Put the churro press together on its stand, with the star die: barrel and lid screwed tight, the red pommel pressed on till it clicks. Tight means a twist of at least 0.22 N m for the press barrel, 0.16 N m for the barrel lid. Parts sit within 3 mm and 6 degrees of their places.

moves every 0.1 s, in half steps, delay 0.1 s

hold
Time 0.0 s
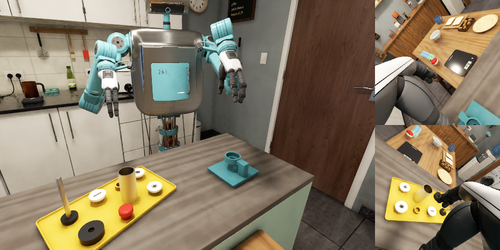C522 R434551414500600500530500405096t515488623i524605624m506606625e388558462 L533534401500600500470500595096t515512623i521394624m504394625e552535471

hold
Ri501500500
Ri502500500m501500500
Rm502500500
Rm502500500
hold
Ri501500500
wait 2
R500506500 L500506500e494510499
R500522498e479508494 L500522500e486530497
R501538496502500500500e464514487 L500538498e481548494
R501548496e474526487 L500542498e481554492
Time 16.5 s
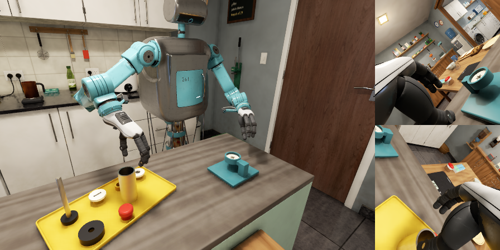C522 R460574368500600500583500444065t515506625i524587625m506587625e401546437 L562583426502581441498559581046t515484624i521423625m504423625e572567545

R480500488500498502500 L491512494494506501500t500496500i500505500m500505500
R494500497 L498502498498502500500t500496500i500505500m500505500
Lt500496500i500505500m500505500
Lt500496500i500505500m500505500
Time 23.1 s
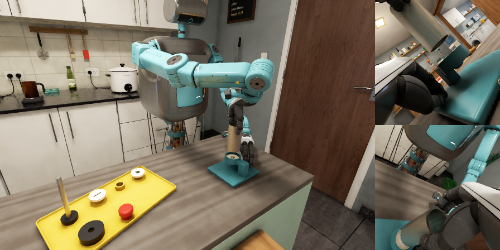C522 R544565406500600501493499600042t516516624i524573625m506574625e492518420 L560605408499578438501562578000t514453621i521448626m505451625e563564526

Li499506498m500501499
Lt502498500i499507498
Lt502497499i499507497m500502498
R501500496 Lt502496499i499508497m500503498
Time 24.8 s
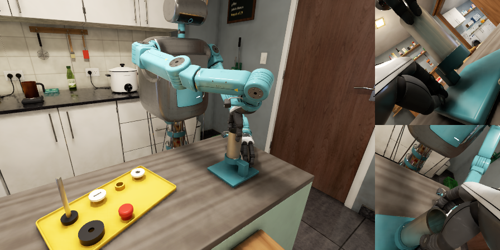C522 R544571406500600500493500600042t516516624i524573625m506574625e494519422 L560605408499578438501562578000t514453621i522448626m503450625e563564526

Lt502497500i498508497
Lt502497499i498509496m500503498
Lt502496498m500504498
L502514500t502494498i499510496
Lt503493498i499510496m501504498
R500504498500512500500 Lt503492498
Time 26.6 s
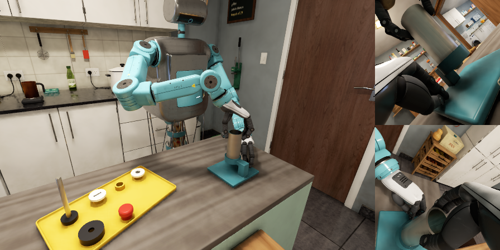C522 R544572405499600500599501486042t516516624i525573625m506574625e450537411 L559605408499578438501562578000t513453621i523452625m504450626e563564526

R501502496500612500500
R501502496500614500500
R501502496500614500500
R500502498500600500500
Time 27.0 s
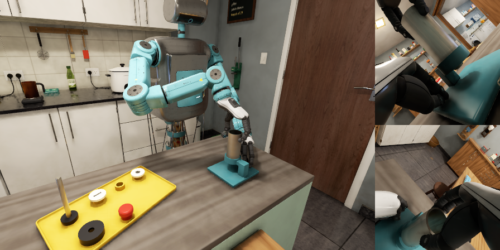C522 R544572405500600500558500419042t516516624i525573625m506574625e457542414 L559605408499578438501562578000t513453622i522452625m504449626e563564526

R500502498500578500500
R500502498500560502500
R502502498500554502500e546488513
R504502501502554502500e541432477
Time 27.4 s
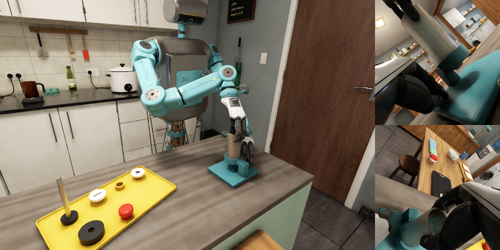C522 R544572405501600500507500400042t515516624i525573625m506574625e471546420 L559605408499578438501562578000t513453622i522452625m504449626e563564526

R502504500502562500500e544386459 Li498506498
R498504498502572500500e552380471 Lt503501501i498504498m500502498
R498502498502578500500e560404497 Lt503500501i498506498m501504498
R498502500502582500500e563424513
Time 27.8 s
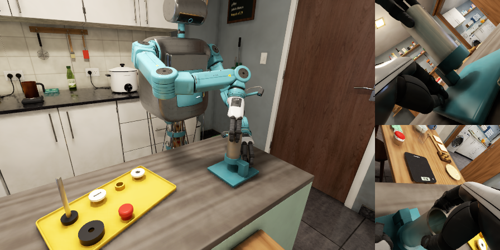C522 R544572405501600500461500408042t514516624i525573625m506574625e481528415 L559605408499578438501562578000t513452622i522450626m504449626e563564526

R500502500502570500500e553446520
R500502498502540500500 Li499508497m500505498
Rt504521496 Li499505498m500503498
R500502498500502500500 Li499508497m500505498
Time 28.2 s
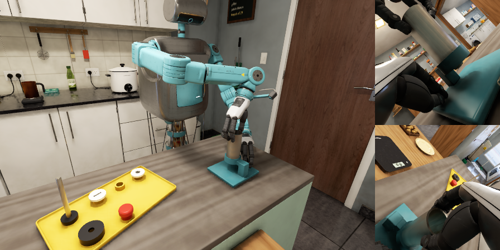C522 R544572405500600500428500430042t514516624i525573625m506574625e490516418 L559605408499578438501562578000t513452622i522449626m504449626e563564526

hold
Rt503518497i498491498m500491497
Rt501507499i499496499m500496499
R500500498502498500500t500499500i500501500m500501500e501486496
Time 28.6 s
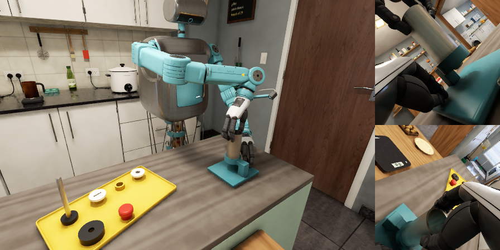C522 R544572405500600500428500431042t515516624i524573625m506574625e491517418 L559605408499578438501562578000t513452622i522449626m504449627e563564526

Rt500499500e501482496
R502500498500498500500t500499500i500502500m500502500
R502502498500498500500t500499500i500502500m500502500e500490500
R502502498500494500500t500496500i500505500m500505500e500484498
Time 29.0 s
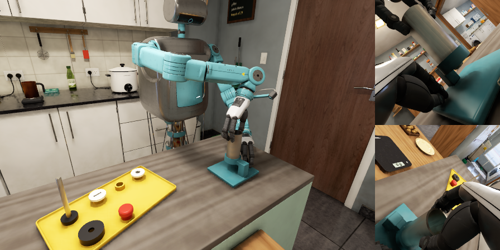C522 R544572405500600500429500430046t515514624i525575625m506576625e491514418 L559605408499578438501562578000t513452622i522449626m504449626e563564526

R502500498500472500500t500494500i500508500m500508500e486464487
R500500498500442500500t500497500m500506500e468456476
R500500498500418500500
R500500498500404500500t500501500i499501500e437470466
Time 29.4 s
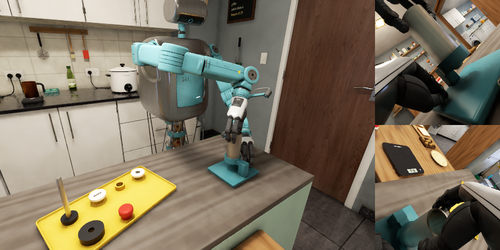C522 R544572405500600500452500412058t515509624i524583625m506583625e488508415 L559605408499578438501562578000t513452622i522449626m504449626e563564526

R502500498502398500500
R502500498502396500500
R502502498500396500500
R502500498500396498500
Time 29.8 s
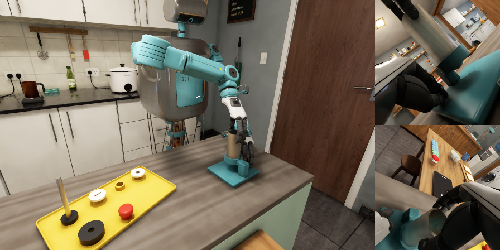C522 R544572405499600500524500403058t515510624i524583625m506583625e474503408 L559605408499578438501562578000t513452622i522449626m504449626e563564526

R502500498500396498500
R500500498500398498500e429490489
R500502498502406500500
R502500498502418500500
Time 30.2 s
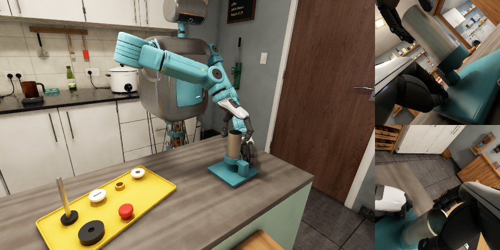C522 R544573405499600500579500438058t515510624i524583625m506583625e457502404 L559605408499578438501562578000t513452622i522449626m504449626e563564526

R503500496502426498500
R501500496500432498500
R501500496500436498500
R503502496500436500500e504536499
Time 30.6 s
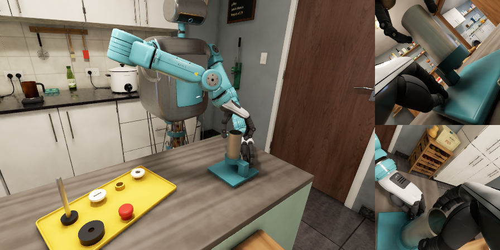C522 R544572405500600500599500490058t515510624i524583625m506583625e452500404 L559605408499578438501562578000t513452622i522449626m504449626e563564526

R502502498500428500500e512564500
R500502500500420500500e524570504
R500500500500412500500
R500502500500402500500
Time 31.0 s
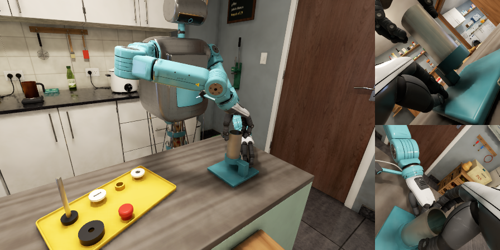C522 R544572405500600500588500547058t515510624i524583625m506583625e455511404 L559605408499578438501562578000t513452622i522449626m504449626e563564526

R500502500500396500500
R500502500500396500500
R500502500498400502500
R500502500498408502500
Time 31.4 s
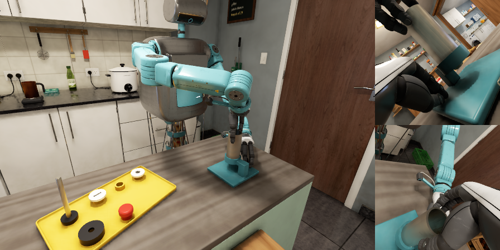C522 R544572405501600501534499594058t515510624i524583625m506583625e473516409 L559605408499578438501562578000t513452622i522449626m504449626e563564526

R500500498498428502500
R500500498498460502500
hold
hold
